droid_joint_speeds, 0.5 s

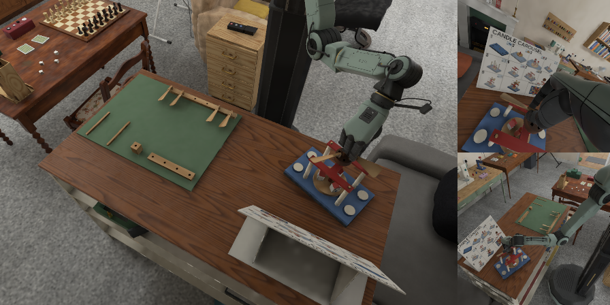R joints -45 30 87 -36 -97 66, 607 372 1118, 9 9 -99, 87 -50 3, 0, tips 20 45 148, 22 67 150, 8 53 81, -13 50 73. Torso joints 835. Base. Camera 1226 194 1851, -53 -20 -82, -38 92 2

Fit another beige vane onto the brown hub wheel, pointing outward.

[0.00, -0.01, -0.03, 0.00, 0.04, 0.03, 1.00, 0.000, 0.000, 0.000, 0.000, 0.000, 0.000, 0.000, 0.000, 0.000, 0.000, 0.000, 0.000, 0.000, 0.000, 0.000, 0.000]
